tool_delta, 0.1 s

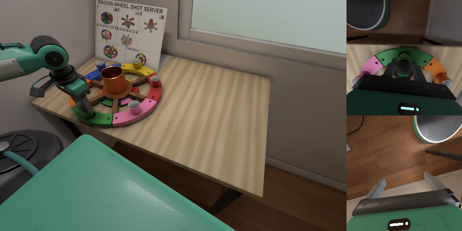R 549 351 -79, 0 100 0, -85 0 52, 110. L -328 429 401, 0 100 1, -85 0 53, 45. Base. Head 32 50. Camera 1319, 0 77 64, 100 0 0

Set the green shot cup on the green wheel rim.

R500500500 L499500514500500500490 B500500500
